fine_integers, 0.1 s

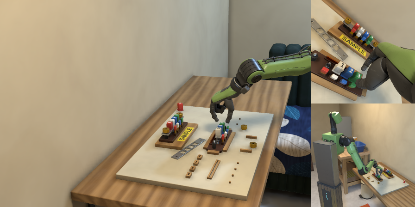R 408 -402 912, -7 -9 -99, 78 -62 0, 14, tips 15 26 125, 15 67 125, 6 43 74, -10 40 66. Base. Camera 945 898 1491, -20 -92 -34, -97 23 -5
40765,-40231,91187,27844,13393,-1545,1357,1464,2643,12479,1497,6694,12521,648,4306,7418,-961,4004,6556,0,0,0

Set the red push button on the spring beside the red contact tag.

40702,-40232,93108,27582,13400,-1478,1372,1468,2654,12479,1484,6688,12516,642,4314,7440,-963,4003,6566,0,0,-2
